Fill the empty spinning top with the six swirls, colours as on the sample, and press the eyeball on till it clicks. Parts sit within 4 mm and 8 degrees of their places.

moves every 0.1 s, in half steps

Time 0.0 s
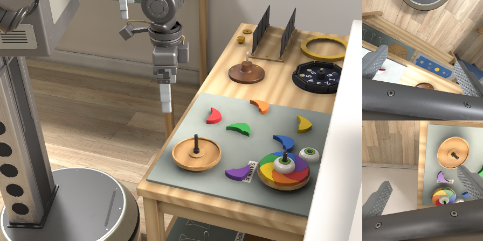C535 R493647486500600500506500600110e455542528 L458649611500600500506500600110e481563666

hold
B501500505
B504500517
B509500534
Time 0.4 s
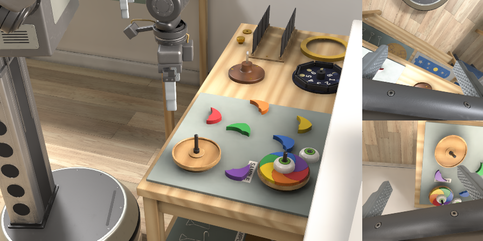C535 R497647489500600500503500600110e457542530 L459649613500600500503500600110e481563668

R505500504 B513501550
R507500508 L505502506 B516501562
R505500506 B518501568
B519501569
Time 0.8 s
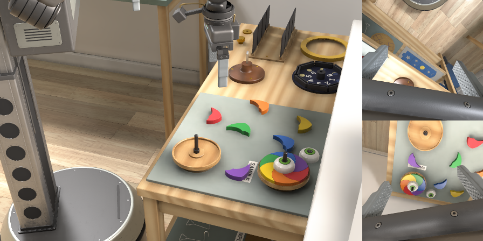C535 R521647510500600500487500599110e475542544 L463650626500600500487500599110e475563685

B518501567
B516501561
B513501550
B509500535
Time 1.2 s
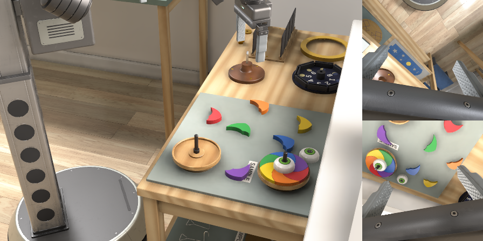C535 R542647537500600500469500595110e491542563 L464650641500600500469500595110e465563701

B504500517
R495498494 L496498495
R494500491 L498498493
hold
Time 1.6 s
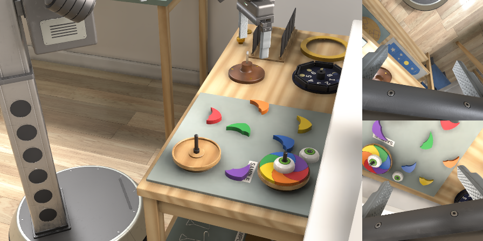C535 R544647541500600500467500594110e493542566 L464649643500600500466500594110e463563703

R502500501
hold
hold
hold
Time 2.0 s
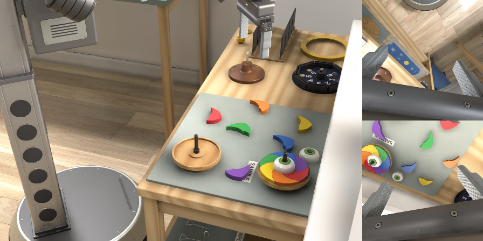C535 R545647541500600500467500594110e493542566 L464650643500600500466500594110e463563703

R494510501500496500460
R491526508500490500460e512516524
R482550517500482500460e524536548
R475570526500474500460e533552565
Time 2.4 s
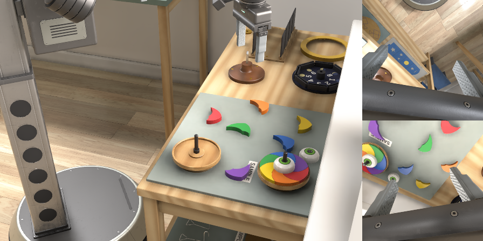C535 R542654543500600500459500591080e495545570 L464649643500600500466500594110e463563703

R470586530500466500460e538566572
R466594532500464500473e538574569
R466598532500462500500
R465598533500462500500
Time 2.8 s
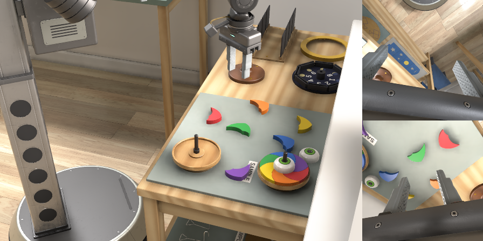C535 R536673550500600500437500578046e502559583 L464649643500600500466500594110e463563703

R465598533500462500500
R463598532500464500500
R465598533500464500500
R466596532500464500500
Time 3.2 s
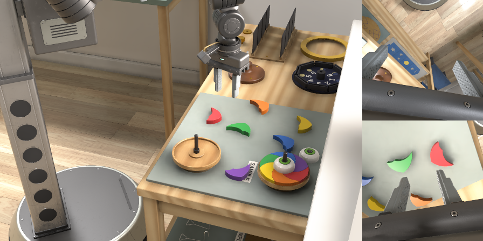C535 R529692556500600500419500559046e508574591 L464649643500600500466500594110e463563703

R467592530500464500500e519574527
R469584527500468500500
R476562522501476498500
R485540514501484498500
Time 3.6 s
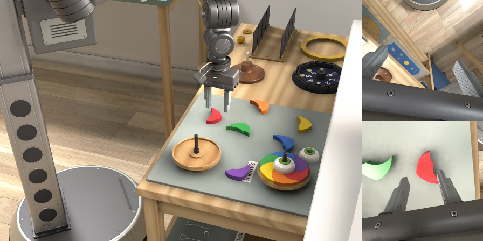C535 R523707561500600500409500542046e511587596 L464650643500600500466500594110e463563703

R494516505
R499504502500498500500
hold
R500500500
hold
R499506502
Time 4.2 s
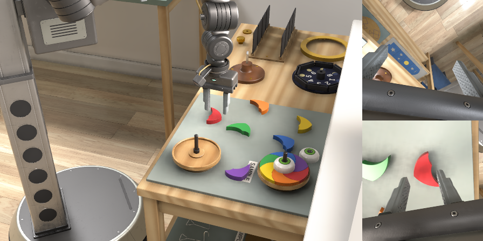C535 R523709562500600500409500540046e511589597 L464649643500600500466500594110e463563703

R500516503
R500524503
R500524503
R499518502
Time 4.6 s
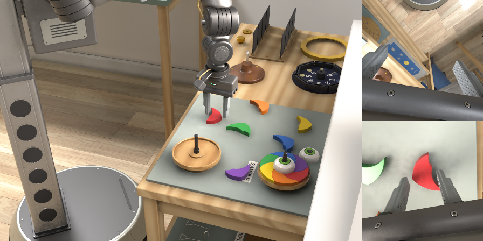C535 R523713562500600500408500540046e512593597 L464649643500600500466500594110e463563703

R500510500
R500504500
hold
R500500500500500500480
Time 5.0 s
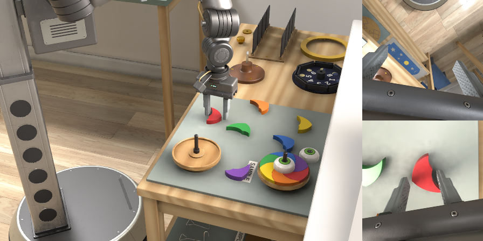C535 R523714562500600500409500540046e512594597 L464649643500600500466500594110e463563703

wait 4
R500500500500500500492
hold
hold
R500488500
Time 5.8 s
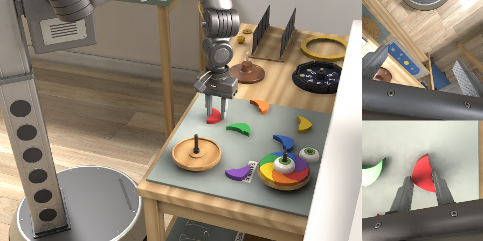C535 R523714562500600500409500540033e512594597 L464649643500600500466500594110e463563703

R500474497
R498454486500506500500
R498444466500514500500
R506450432500528500500e514470458
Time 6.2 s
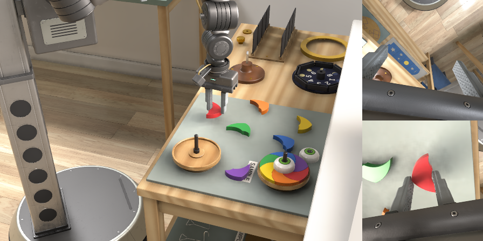C535 R523706559500600500410500544033e511588596 L464649643500600500466500594110e463563703

R514468402500540500500e529504445
R523488380500550503500e544524423
R533498370500554500500e547520398
R534500365500556500500e543512380
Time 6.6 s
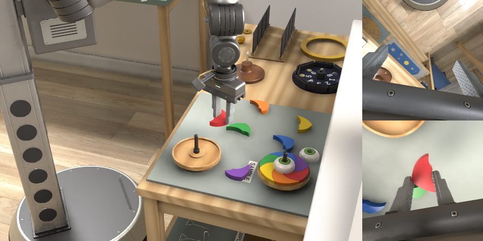C535 R527702538500600500428500570033e519589581 L464650643500600500466500594110e463563703

R527500365500556500500e534506375
R511498366500556500500e524504375
R493500374498554499500e514500382
R452502411498552499500
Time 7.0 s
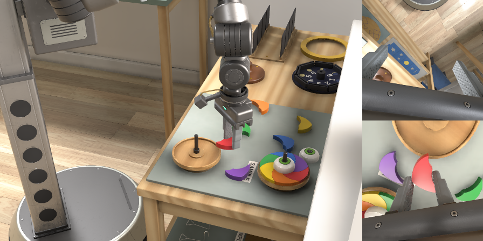C535 R530702514499600501456499590033e524590556 L464649643500600500466500594110e463563703

R421506452498548499500
R423508489500536500500
R446508505499522502500
R472506507499510502500
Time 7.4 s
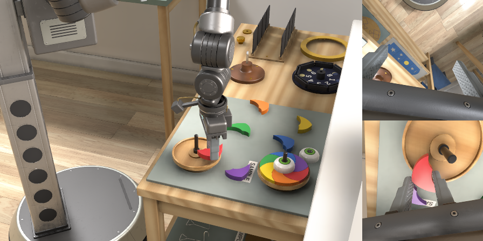C535 R518703505500600500484500599033e524591548 L464649643500600500466500594110e463563703

hold
hold
hold
hold
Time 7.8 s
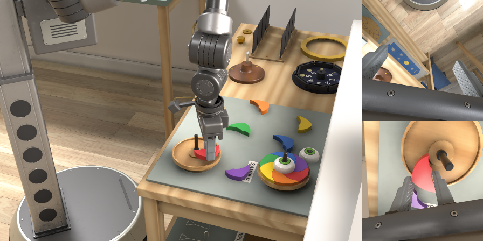C535 R515704506500600500487500599033e524591549 L464649643500600500466500594110e463563703

R500506500
R501512498
R500516497
R500514500
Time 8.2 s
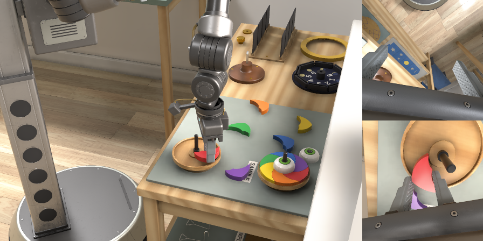C535 R516706505500600500487500599033e525593548 L464649643500600500466500594110e463563703

R499510502
R500508500
R500504500
hold
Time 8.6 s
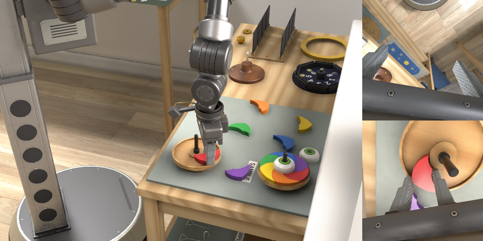C535 R515708505500600500486500599033e525594548 L464649643500600500466500594110e463563703

hold
R500500500500500500513
hold
hold
hold
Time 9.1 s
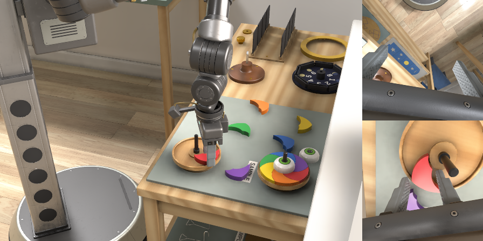C535 R515708505500600500486500599046e525594548 L464649643500600500466500594110e463563703

hold
hold
R500492500
R500482500
R506466499
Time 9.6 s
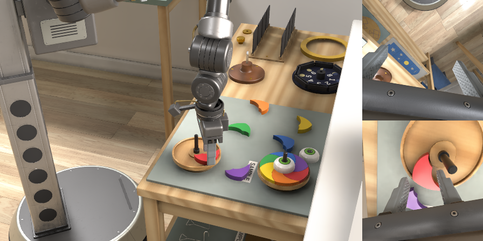C535 R516706505500600500487500599046e525593548 L464649643500600500466500594110e463563703

R514454495
R532458487500498500500
R553480477500496500500
R567512471500494500500
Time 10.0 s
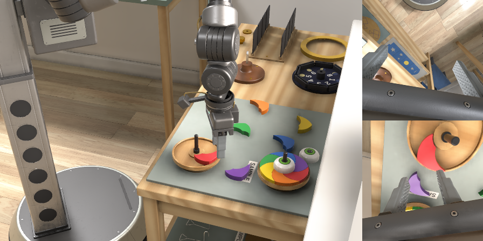C535 R521699503500600500485500599046e524587548 L464649643500600500466500594110e463563703

R574542468
R566552472501496498500
R547544481
R524526491500498500500
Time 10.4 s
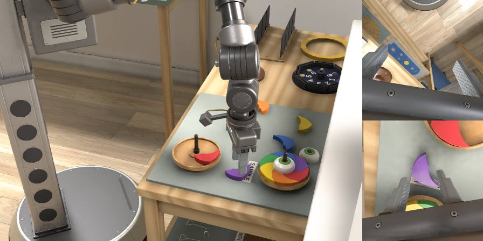C535 R534708498500600500482500598046e525596542 L464650643500600500466500594110e463563703

R510512497
hold
hold
hold
R498508499
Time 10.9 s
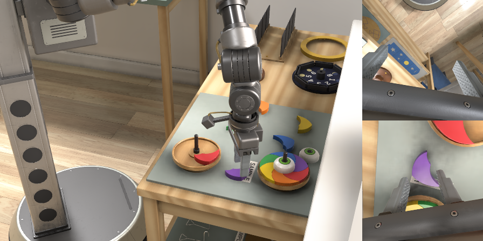C535 R535709497500600500482500598046e526598542 L464649643500600500466500594110e463563703

R498514499
R498518499
R500516497
R500512497
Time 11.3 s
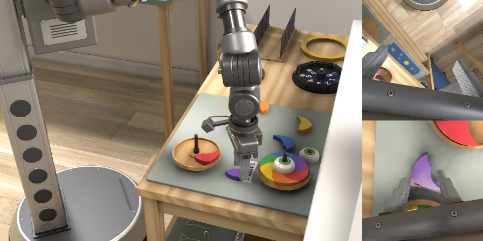C535 R535712497500600500482500598046e526600541 L464649643500600500466500594110e463563703

hold
hold
R499500502500502500480
hold
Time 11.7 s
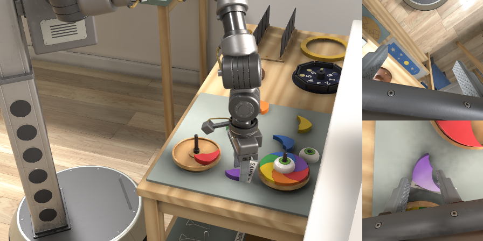C535 R535713497500600500483500598041e526601541 L464649643500600500466500594110e463563703

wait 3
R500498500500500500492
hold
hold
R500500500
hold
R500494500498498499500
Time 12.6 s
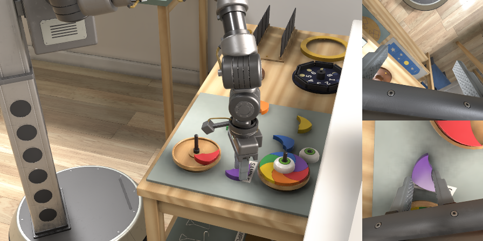C535 R535713497500600500483500599033e526601541 L464649643500600500466500594110e463563703

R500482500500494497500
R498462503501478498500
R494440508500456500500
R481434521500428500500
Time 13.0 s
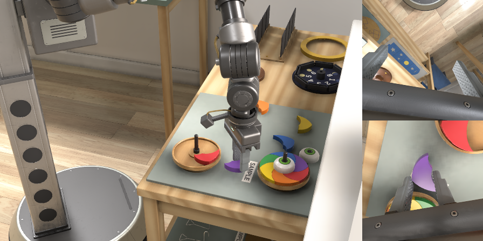C535 R535705498501600500463500593034e525596543 L464649643500600500466500594110e463563703

R463442545500402500500
R445464566499394502500
R434490580499402502500e496500585
R436512574499428502500e495508569
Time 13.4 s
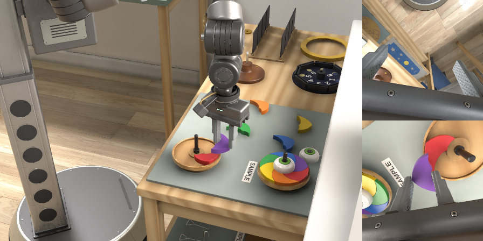C535 R525699509500600500416501555033e524592558 L464649643500600500466500594110e463563703

R452524557502456501500e499518544
R473522529502480501500
R489512512
hold
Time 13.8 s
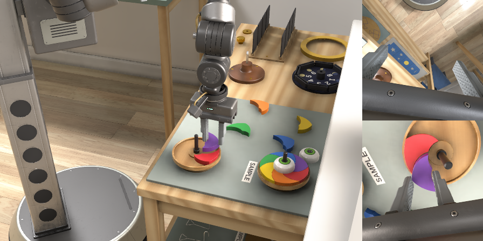C535 R519702516500600500407500537033e524595564 L464649643500600500466500594110e463563703

hold
hold
R500502500
R500508503
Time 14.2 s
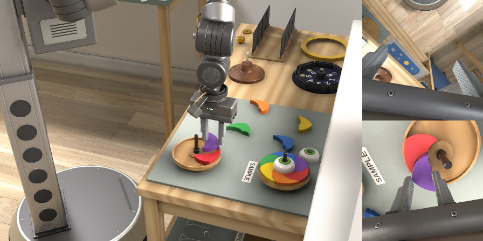C535 R519703517500600500407500537033e524595564 L464649643500600500466500594110e463563703

R500512503
R500512500
R500512497500502500500
R500512497500504500500
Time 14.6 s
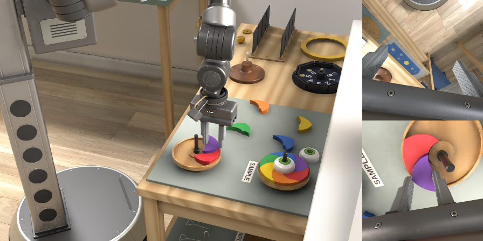C535 R519705517500600500407500537033e525598564 L464649643500600500466500594110e463563703

R500510500500504500500
R500506500
hold
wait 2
R500500500500500500513
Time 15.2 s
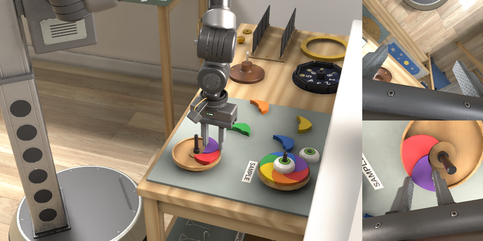C535 R519706516500600500408500539033e525599564 L464649643500600500466500594110e463563703

hold
hold
hold
R499494502
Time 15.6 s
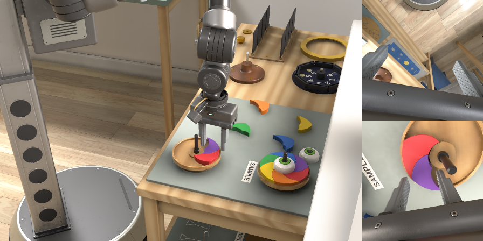C535 R519706516500600500408500539046e525599564 L464649643500600500466500594110e463563703

R499484502
R508480503500498500500
R521484506500494500500
R544492511500486500500
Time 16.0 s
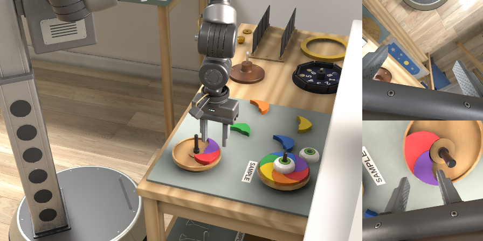C535 R520703517500600500407500537046e524596565 L464649643500600500466500594110e463563703

R574498518500476500500
R599500525500466500500
R614500529500462500500
R620502531500460500500
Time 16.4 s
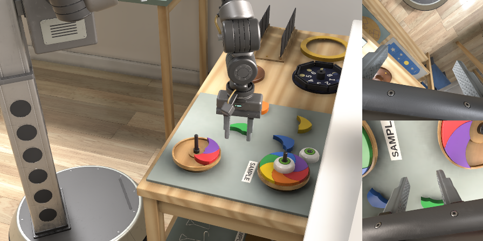C535 R538703521499600500402499518046e524597569 L464649643500600500466500594110e463563703

R621508532501458498500
R615516530500460497500
R609526528500462497500
R590528523501470498500
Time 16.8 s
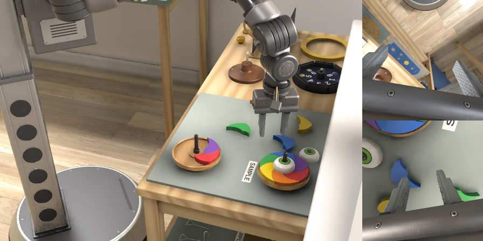C535 R561706528500600500400500490046e525603566 L464649643500600500466500594110e463563703

R564522516501478498500
R535512507
R513506502500496497500
hold
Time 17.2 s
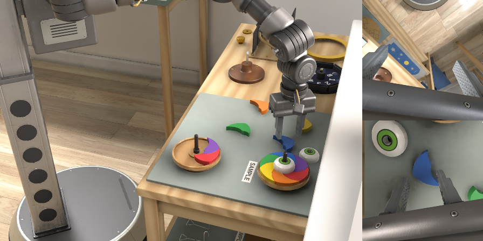C535 R570709530500600500402500480046e526608561 L464649643500600500466500594110e463563703

R500500500500500500500
hold
hold
R498508499
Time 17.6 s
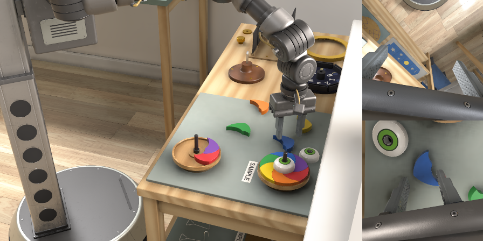C535 R570709530500600500402500480046e526608561 L464649643500600500466500594110e463563703

R498516499
R498518499
R500516500
R500510500
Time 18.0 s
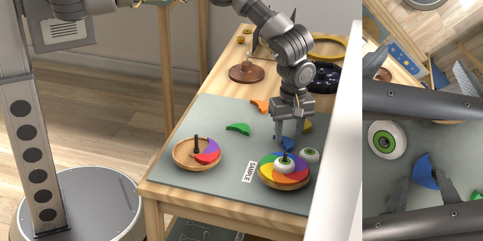C535 R570712530500600500402500480046e527611561 L464649643500600500466500594110e463563703

hold
hold
R500500500500500500480
hold
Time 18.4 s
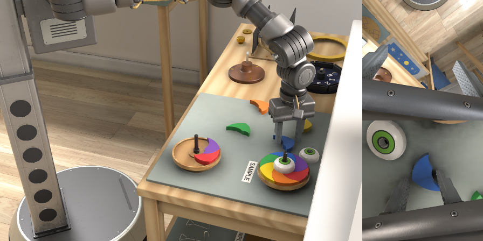C535 R570713530500600500402500480041e527611560 L464649643500600500466500594110e463563703

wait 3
R500500500500500500492
hold
hold
R498488499500494500500
R496474499500486500500
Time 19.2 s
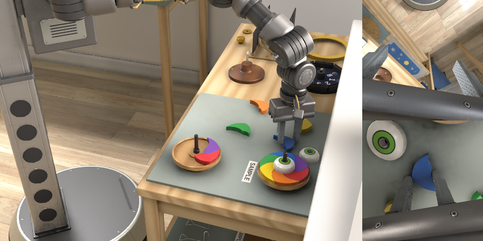C535 R570713529500600500402500479033e527611560 L464649643500600500466500594110e463563703

R484452501500472500500
R464438501500462500500
R430446497500454500500
R398462493500454500500e483468565
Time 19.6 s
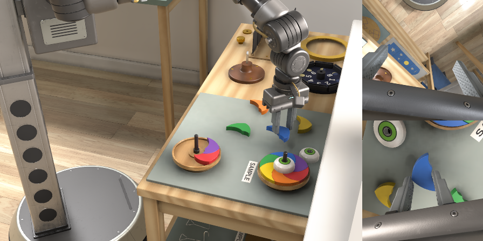C535 R566704529500600500408500460033e525604568 L464649643500600500466500594110e463563703

R374482490499462502500
R364492490499472502500
R358500488499484502500
R360502489
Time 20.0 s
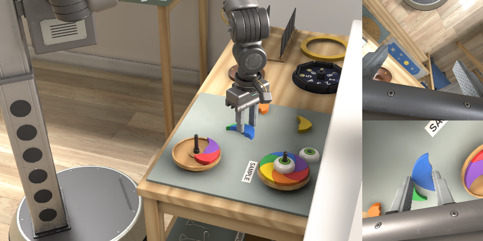C535 R538700527501600500421501439033e522602579 L464649643500600500466500594110e463563703

R367504490
R379508491
R408512493
R439512494e506510482
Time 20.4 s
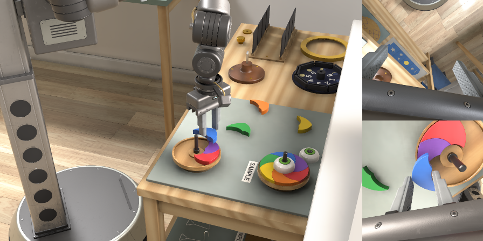C535 R516701525501600500421500438033e522605579 L464649643500600500466500594110e463563703

R471508498e504500485
Re500498493
hold
hold
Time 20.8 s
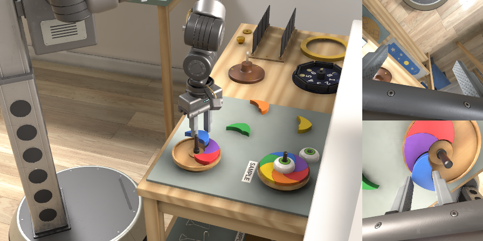C535 R511702525500600500421500438033e523605577 L464650643500600500466500594110e463564703

hold
R498504499
R497508500
R497510500
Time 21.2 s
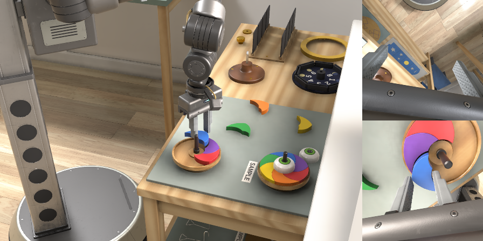C535 R510703525500600500421500438033e523605577 L464649643500600500466500594110e463563703

R500510500
R500512500500504500500
R503514500
R503512500500504500500
